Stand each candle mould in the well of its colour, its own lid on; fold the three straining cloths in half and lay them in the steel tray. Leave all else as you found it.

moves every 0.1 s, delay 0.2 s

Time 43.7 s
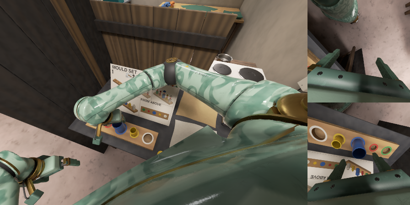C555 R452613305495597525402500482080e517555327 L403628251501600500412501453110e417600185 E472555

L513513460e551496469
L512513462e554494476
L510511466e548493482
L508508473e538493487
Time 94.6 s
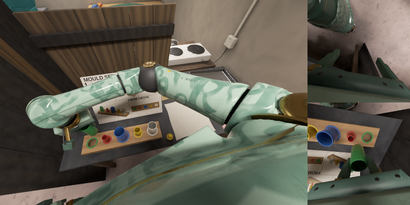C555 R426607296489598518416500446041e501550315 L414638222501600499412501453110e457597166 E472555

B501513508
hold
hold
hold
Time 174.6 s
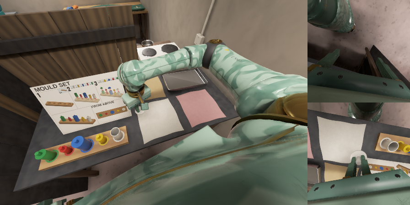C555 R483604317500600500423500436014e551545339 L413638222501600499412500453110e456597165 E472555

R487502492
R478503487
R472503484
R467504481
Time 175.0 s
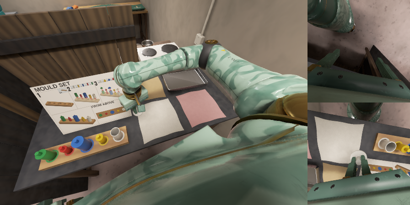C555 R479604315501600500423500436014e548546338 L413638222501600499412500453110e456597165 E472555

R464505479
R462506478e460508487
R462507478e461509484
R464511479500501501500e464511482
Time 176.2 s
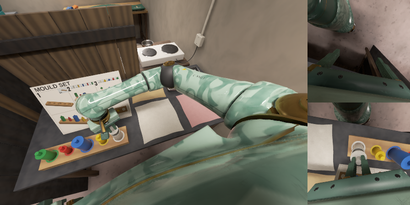C555 R449620298500600500423500437014e515556325 L413638222501600499412500453110e456597165 E472555

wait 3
R501499500
hold
R501500499
R501500499
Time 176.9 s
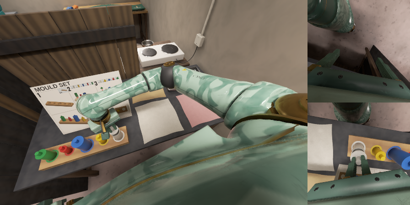C555 R449620298500600500423500437014e515557325 L413638222501600499412500453110e456597165 E472555

hold
hold
R501501499
R501503499
R501504499
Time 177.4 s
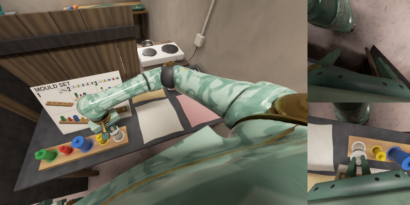C555 R449621298500600500423500437014e515557325 L413638222501600499412500453110e456597165 E472555

R501504499
R501504499
R500503500
R500503500
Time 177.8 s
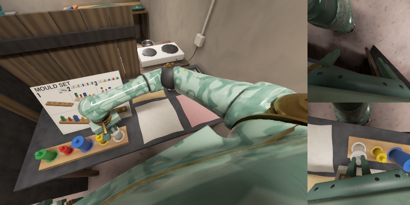C555 R450622297500600500423500437014e516558325 L413638222501600499412500453110e456597165 E472555

R500504500
R500505500
R501505499
R501505499
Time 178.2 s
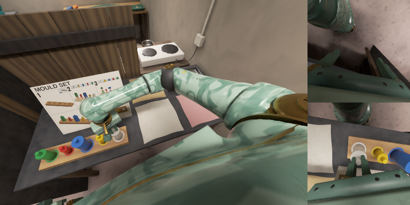C555 R450624298500600500423500437014e516559324 L413638222501600499412500453110e456597165 E472555

R501505499
R500505499
hold
R501505499499500500500
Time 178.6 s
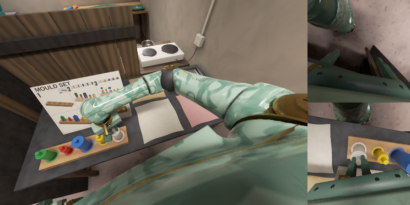C555 R449625298500600501423500437014e515560324 L413638222501600499412500453110e456597165 E472555

hold
hold
R501503499
R501501499
R500500499
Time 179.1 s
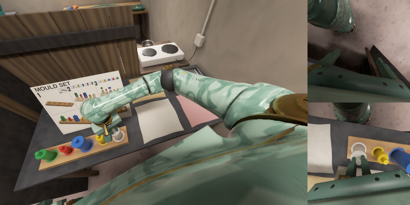C555 R450625298500600501423501437014e515560324 L413638222501600499412500453110e456597165 E472555

R500499500499500500512
hold
R501499500500500500522
R501497499
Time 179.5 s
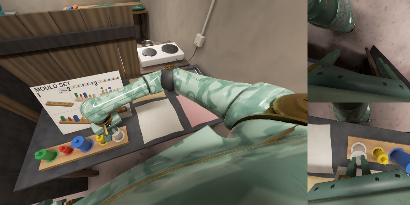C555 R450625298500600500423500437014e516560324 L413638222501600499412500453110e456597165 E472555

R500494500500500500526
R500485500
R501476500
R500475500
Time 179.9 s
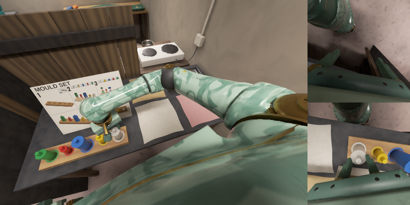C555 R450623297500600500423500437040e516559324 L413638222501600499412500453110e456597165 E472555

R500481500
R500490499
hold
hold
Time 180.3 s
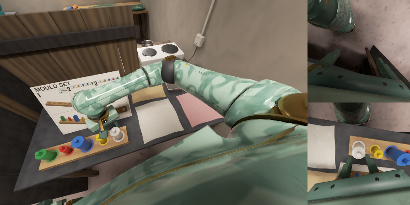C555 R450614297500600500423500437040e515553327 L413638222501600499412500453110e456597165 E472555

hold
L495496505501500501497
L489492512502500501492
L482488519503500502500
L477486525504500502493
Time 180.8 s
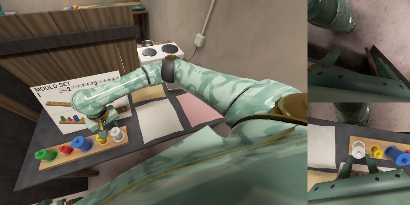C555 R450614297500600500423500437040e515552327 L413638222500600500412500453107e455597166 E472555

L473483529505500503500e460508517
L471480532506500503494e459506520
L472477534508501504500e464505523
L474475535509501505494
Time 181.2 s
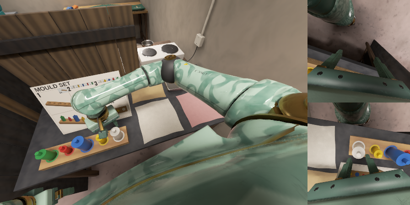C555 R450614297500600500423500437040e515552327 L403632232497600505412500453095e441601171 E472555

R501499500 L478472536510500506500
L481469537512500506494
L483468537513500507500
R500500500 L484467537514500507494e491504531
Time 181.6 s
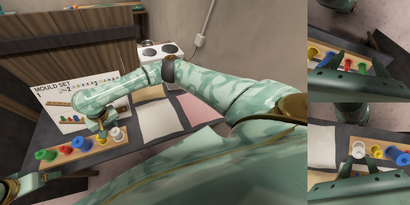C555 R450614297500600500423500437040e515552327 L392621248490598518411500453083e427603182 E472555

L485466537514500507500e492502531
L486465536514500507492e494502534
L488463534514500508500e497502534
L490462531514500508494e499501533
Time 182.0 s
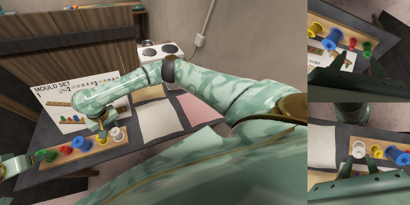C555 R450614297500600500423500437040e515552327 L385608264481591536411500453071e422604195 E472555

L493465525513500506500e500500528
L495471519511500505500e501499523
L497479513508500504500
L498486509505500503500
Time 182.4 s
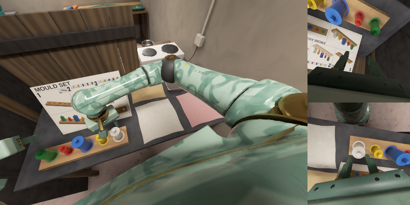C555 R450614297500600500423500437040e515552327 L380592277472580553411500454057e420604209 E472555

L499493504
L500498501501500500497
L501500500500500500497
hold
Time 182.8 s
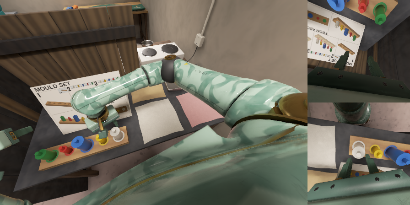C555 R450614297500600500423500437040e515552327 L379586281469575559411500454057e420604214 E472555

hold
L500499499
hold
hold
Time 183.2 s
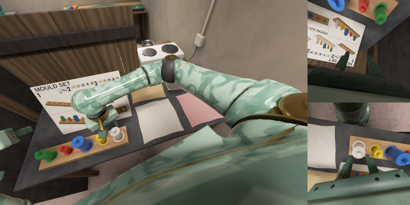C555 R450614297500600500423500437040e515552327 L379586281469575559411500454054e420604214 E472555

hold
L500500500
L498499500500500502500
L496498501499501505500e498499498
L494496502498502508500e494498496
L490494504497503511500e491497496
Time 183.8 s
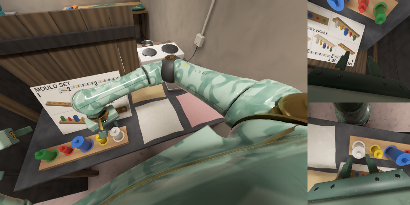C555 R450614297500600500423500437040e515552327 L379586281468574559411499454054e420604214 E472555

L488492506497504515500e489497495
L486490507496505518500e488496493
L485487509496506521500e486495492
L485483512496507524500e484493492
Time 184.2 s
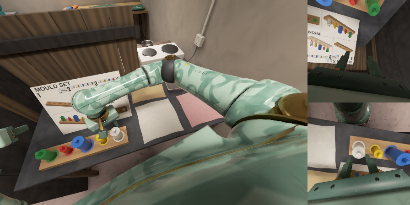C555 R450614297500600500423500437040e515552327 L375583283459571557411483458054e416603213 E472555

L487481515495508527500e482492490
L489479518495510530500e481490489
L493477521495513532500e481489487
L499476524494515533500e479487486
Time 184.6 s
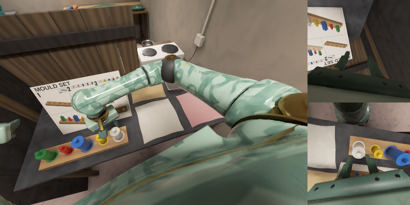C555 R450614297500600500423500437040e515552327 L368577288442558558419450469054e409599209 E472555

L506477526494517535500e478485485
L514481528494519536500e477483483
L522485529494522537500e477481482
L528486527494524538500e478479482
